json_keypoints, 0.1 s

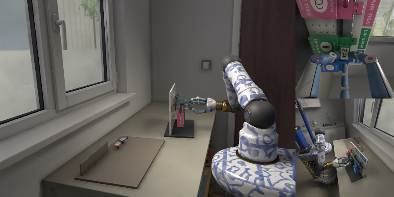R 395 -457 1006, 100 3 2, 0 -46 89, 31, tips 0 -22 146, 17 10 146, -24 14 147. Base. Camera 174 983 1351, 32 -92 -21, -95 -33 -2
{"arm": {"points": [275.1, -461.0, 1003.9, 395.0, -445.3, 983.5, 395.0, -468.7, 1028.4], "thumb": [0.0, -22.1, 146.3], "index": [17.2, 10.3, 146.1], "middle": [-24.1, 13.7, 146.5]}, "base": [0.0, 0.0, 0.000]}

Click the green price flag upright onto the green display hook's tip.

{"arm": {"points": [278.7, -461.1, 1003.5, 398.6, -448.8, 989.9, 398.6, -465.2, 1021.3], "thumb": [0.0, -13.6, 143.1], "index": [9.1, -0.8, 141.1], "middle": [-23.8, 14.3, 146.8]}, "base": [-0.2, -0.1, 0.000]}
